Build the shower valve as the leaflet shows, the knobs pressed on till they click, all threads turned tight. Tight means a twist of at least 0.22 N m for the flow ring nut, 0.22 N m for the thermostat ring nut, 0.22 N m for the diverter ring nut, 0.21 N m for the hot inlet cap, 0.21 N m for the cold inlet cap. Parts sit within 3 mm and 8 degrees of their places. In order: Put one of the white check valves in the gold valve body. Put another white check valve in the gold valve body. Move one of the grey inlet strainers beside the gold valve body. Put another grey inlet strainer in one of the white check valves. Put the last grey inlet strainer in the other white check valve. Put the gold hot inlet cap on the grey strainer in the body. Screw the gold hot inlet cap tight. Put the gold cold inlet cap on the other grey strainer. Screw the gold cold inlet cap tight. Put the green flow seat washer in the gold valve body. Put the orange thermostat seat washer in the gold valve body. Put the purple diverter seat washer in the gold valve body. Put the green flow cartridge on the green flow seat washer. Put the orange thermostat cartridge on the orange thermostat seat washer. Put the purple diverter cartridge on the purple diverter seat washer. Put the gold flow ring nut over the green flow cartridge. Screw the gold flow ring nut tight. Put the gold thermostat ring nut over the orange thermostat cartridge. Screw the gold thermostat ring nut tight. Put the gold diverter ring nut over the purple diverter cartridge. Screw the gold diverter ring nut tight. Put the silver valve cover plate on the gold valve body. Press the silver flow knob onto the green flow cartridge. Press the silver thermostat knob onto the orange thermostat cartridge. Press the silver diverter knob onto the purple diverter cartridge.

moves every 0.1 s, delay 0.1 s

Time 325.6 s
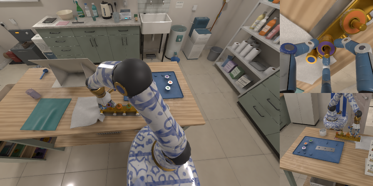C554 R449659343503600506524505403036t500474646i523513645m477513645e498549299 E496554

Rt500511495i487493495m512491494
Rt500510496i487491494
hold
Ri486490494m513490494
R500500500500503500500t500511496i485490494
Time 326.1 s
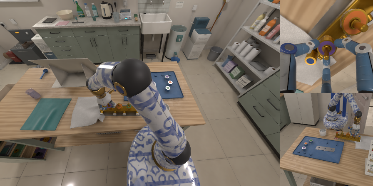C554 R449660342504600506524505403036t500475645i523514645m478513645e498549300 E496554

R500500500500514500500
R499501501500527500500i486491494
R500501501500542500500t500510496i487492494m512491494
R500501501500553500500t500509497i488493495m510491495
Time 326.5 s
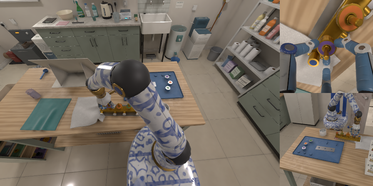C554 R449660342505600505494505400035t500475645i523513646m478513645e496550298 E496554

R500501501500557500500t500508497i489493495m510492495e487506493
R500501501500557500500m509492496
R500501501500557500500i489494496
R501501501499558500500
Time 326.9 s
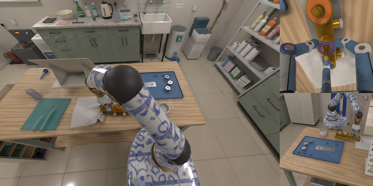C554 R449660343507600501427506432036t500474645i523513645m478513645e492551296 E496554

R501501500499558500500t500510496i488493495m511492495e490504494
R501501500500558500500
R501501500500558500500
R501501500499558500500
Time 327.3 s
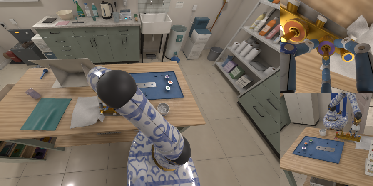C554 R449661342505600495401505514036t500474645i522513645m477512645e489553293 E496554

R501501499499558500500e493502490
R501501499500558500500
R500501499500557500500
R500501499500557500500
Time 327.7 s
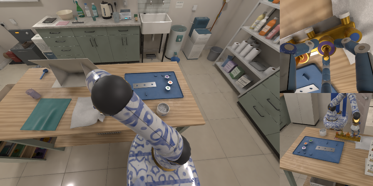C554 R449661342498600493458505591036t500474645i522513645m477512645e486553288 E496554

R500501499500558500500t500511496i488492495m512491494e492503484
R499501498500558500500
R499501498500558500500
R499501499500557500500
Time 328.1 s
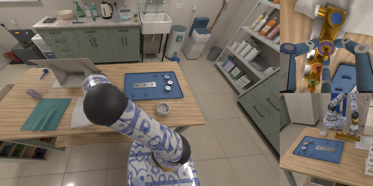C554 R449661342493600497544505590035t500475645i522513645m477513645e482554281 E496554

R498501499500557500500e486510480
R498501499500558500500
R498501499500558500500t500510496i490491495
R498501500500558500500e483518479
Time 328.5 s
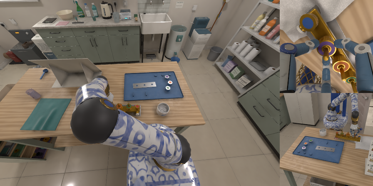C554 R449661342493600504597506522035t500475645i522514645m477513645e477559272 E496554

R498501500500558500500t500509497i490492495m512492495
R497501500500557500500
R498501501500557500500e482525485
R498501501500554500500
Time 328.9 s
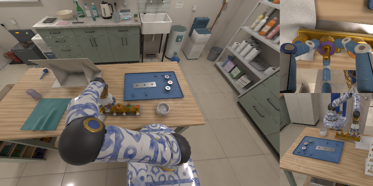C554 R449661342497600507585506448036t500475645i523514645m478514645e471565266 E496554

R499501501500533500500
R499501501500511500500t500508497m510491495
hold
hold
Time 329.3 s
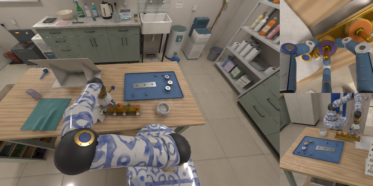C554 R449661342501600508548506412036t500475645i524513645m478514645e467571263 E496554

Rt500506498i491494497m507493497
R500501501500498500500t500502499i497498499m502497499
Rt500499500i501500500m499500500
R500501501499494499500t500499500i501500500m499501500
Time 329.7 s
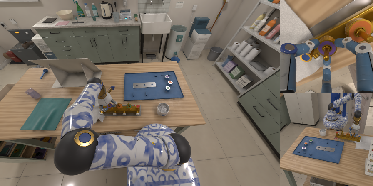C554 R449661342501600508549506413038t500475645i524514646m477514645e467571263 E496554

R500499501498475499500t500498500i502500500m499501500
R500497500497456498500t500497500i502501500m498501500
R500495500497448498500t500496500i503501500m497502500e511483514
R500495500497447499500t500496500i502501500e511484515
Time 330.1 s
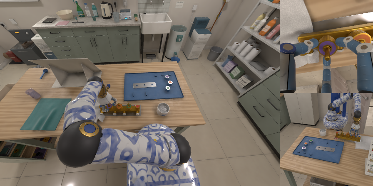C554 R449660342501600505583502444043t500472645i527515646m475515645e470567266 E496554

R501497500496447500500t500496500m497501500e512485517
R501500500497447500500t500497501i501501501m497500501
R500501500498447500500t500497501
R500500500499447500500
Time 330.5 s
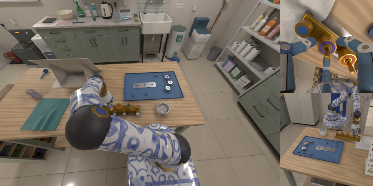C554 R449659342500600500595500533050t500467646i529517647m471517646e476560275 E496554

R501499500500447501500
R501499500500447501500e511491510
R500500500500447500500
R499500500500447500500
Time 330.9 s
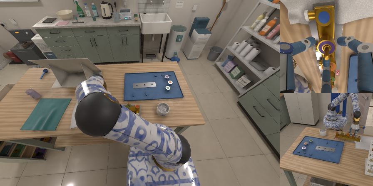C554 R449659342500600500540500592051t500466646i529517647m471517646e481555280 E496554

R500499500500447500500
R501499500500447500500
R500500500500447500500
R500500500500447500500e508495510
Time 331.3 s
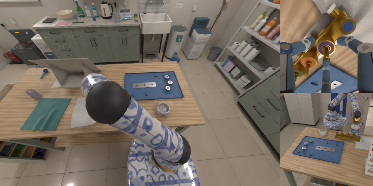C554 R449659342500600500460500592051t500466646i529517647m471517646e487552286 E496554

R500500500500447500500
R500500499500447500500
R501499500500447500500
R501500500500447500500e508498509
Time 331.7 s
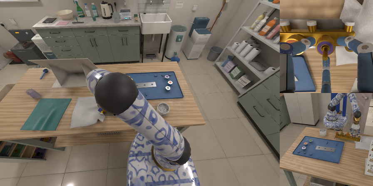C554 R449660342501600500409500542051t500466646i529517647m471517646e490551289 E496554

R500503500499447500500
R500505500500447500500
R500506500500447500500
R500506500500451500500
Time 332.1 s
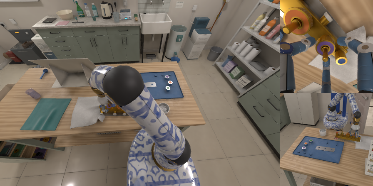C554 R449661342500600501408501462051t500466646i529517647m471517646e493550294 E496554

R500504500500470500500
hold
hold
hold
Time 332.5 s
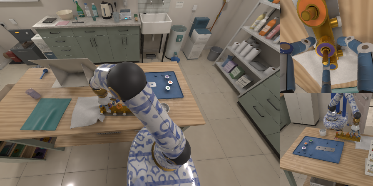C554 R449662342501600501428501431051t500466646i529517647m471517646e495550298 E496554

Rt500502500i497498500m502499500
R500499500500501500500t500504500i495497500m504498500
R500499500500502500500t500504500m504498500
R501500500500502500500t500504500m504498500
R501500500500502500500t500504499i494497498m505497498
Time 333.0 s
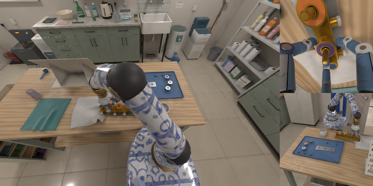C554 R449662342501600501427501432044t500469646i525515647m474515646e495550297 E496554

R500500500500502500500t500513495i483490492m516491493
R500500500500502500500t500519492i475486487m523487488
R500499500500504500500i478487488m520488490e497500497
R500499500500514500500t500517493i479488489m519489490e496500494
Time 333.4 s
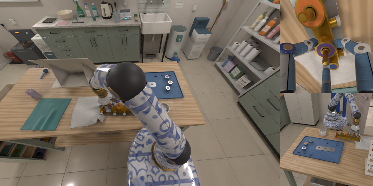C554 R449663342501600501424501435036t500472646i522513646m478513645e494550297 E496554

R500499500500527500500t500515494i480488490m517489491
R500499500500541500500i481489490m516490492
R500500500500551500500t500514495i482489491
R500499499500555500500m515491493e490503487
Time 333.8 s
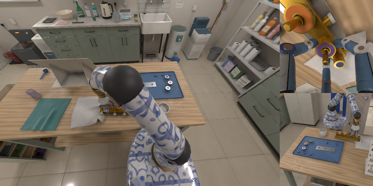C554 R449663342501600500402501479036t500472646i522513646m478512645e491551294 E496554

R500499499500556500500
R500500499500556500500i483490492
R500500499500556500500t500513495i484490492m515491493
R500500499500556500500i485490492e488505487
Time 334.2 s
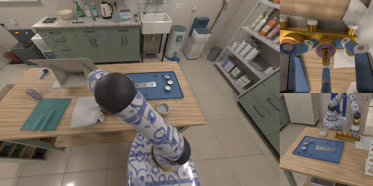C554 R449662342500600500421500561036t500472646i522513646m478512645e487552289 E496554

R500500499500556500500i486490493m514492494
R500500498500556500500t500512496
R500500498500556500500
R499500498500556500500e487509485
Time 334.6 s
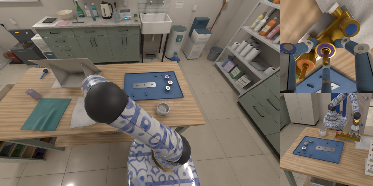C554 R449663342500600500484500599037t500472646i522513646m478513646e483554284 E496554

R499500498500556500500t500511496
R499500499500556500500t500510496i487490494m513491494
R499500499500556500500t500509497i488489494m512491495
R498500499500556500500t500508497i488490495m511492495e487512486
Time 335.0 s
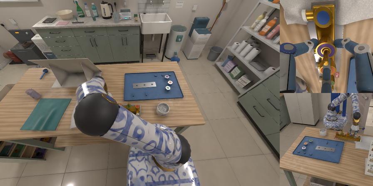C554 R449663342500600500565500576037t500473646i522514646m478514646e478558279 E496554

R498500499500555500500i489490495
R498500499500556500500m510492495
R498500499500556500500t500507498i489491495m509492496e487515487
R498500500500556500500t500506498i489492495m508492496
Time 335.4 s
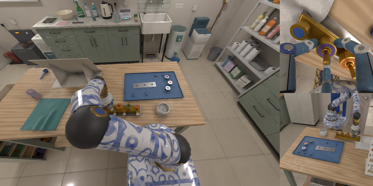C554 R449663342500600500600500499037t500473646i523514646m478514646e473563273 E496554

R498500500500556500500m507492496
R499500500500556500500i490492495e488517489
R499500500500552500500t500505498m506493497
R499500500500532500500i489493495
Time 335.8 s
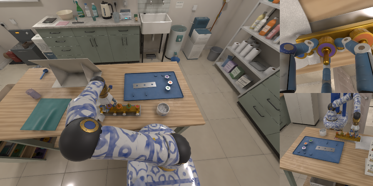C554 R449663342500600500564500423037t500473646i524513646m478513645e467570268 E496554

Rt500507497i486492494m508493496
Rt500510496i484491493m510492495
Rt500511496i483491492m511492495
Rt500508497i486492494m509494496
Rt500503499i495497498m503498499
R499500501500498500500t500499500i501500500m499500500
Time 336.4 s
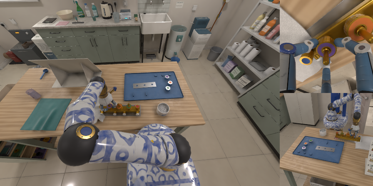C554 R449663342500600500540500408037t500473646i524513646m478512645e466573267 E496554

Rt500498500i501500500m499501500
R500500500500494500500t500498500i501500500m498501500
R501497500500475500500t500497500i501500500m498501500
R501494501500456500500t500497500i502501500m497501500e509487506
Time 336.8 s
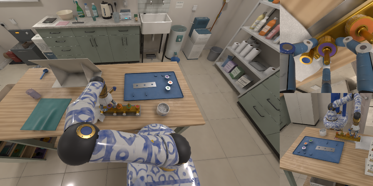C554 R449663342500600500544500410041t500471646i526515647m477514645e466572267 E496554

R500493501500448500500t500498500i502501500e511485507
R500494499500447500500i503501500m497502500e512483509
R500496500500447500500t500499501i502501500m497502501e512484510
R501498500500447500500t500498501i501501500m497502501e512486511
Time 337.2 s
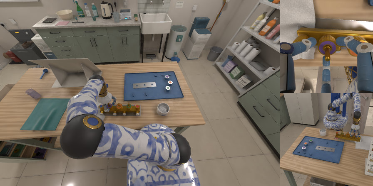C554 R449660342500600500596500473048t500468646i529516647m474515645e472564271 E496554

R500499500500447500500i500501500
R500500500500447500500i500501500
R500500500500447501500m499501500e511489512
R500499500500447501500
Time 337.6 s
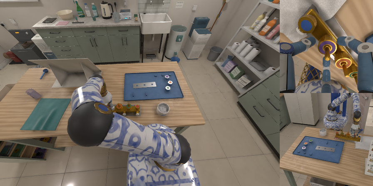C554 R449660342500600500590500544051t500467647i529517647m472517646e477559275 E496554

R500499500500447500500
R501500500500447500500
R500500500500447500500e510493511
R500499500500447500500
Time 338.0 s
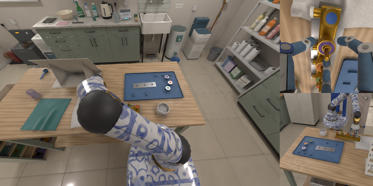C554 R449660342500600500529500596052t500466647i530517647m471517646e482555281 E496554

R500499500500447500500
R501500500500447500500
R500500500500447500500e509496510
R500500500500447500500
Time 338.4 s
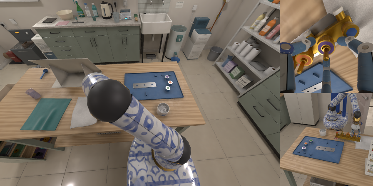C554 R449660342500600500449500586052t500466647i530517647m471517646e487552286 E496554

R500499500500447500500
R501500500500447500500
R500503500500447500500e506498510
R500505500500447500500
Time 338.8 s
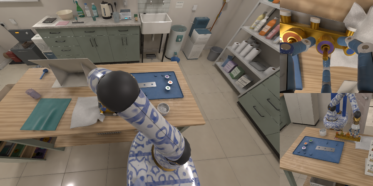C554 R449660342500600501401500511052t500466647i530517647m471517646e491550292 E496554

R500506500500447500500
R501505500500451500500
R500503499500470500500
hold
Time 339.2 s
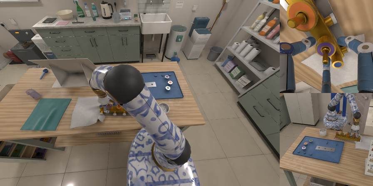C554 R449663342500600501417501444052t500466647i530517647m471517646e494550296 E496554

R500500500500499500500
hold
Rt500503500i497499500m502499500
R500500500500501500500t500505500i495497500m503498500
R500500500500502500500t500505500m503498500
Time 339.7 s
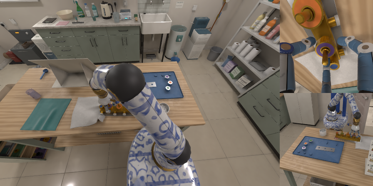C554 R449663342500600501422501437051t500467647i529517647m471517646e494550297 E496554

R500500500500502500500i496498500m503498500
R500500500500502500500t500503499i497498499
R500500500500502500500t500512496i487492494m512493495
R500499500500502500500t500518492i479488489m520488490
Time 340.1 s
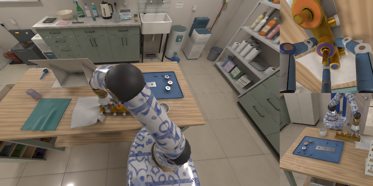C554 R449663342500600501420501440041t500471647i524514646m475515646e494550297 E496554

R500499500500502500500i481489490m517490492
R500499500500504500500t500516493i483490491m515491493
R500499500500514500500i482490491
R500499500500526500500t500516494i481489491m516489493e494501492
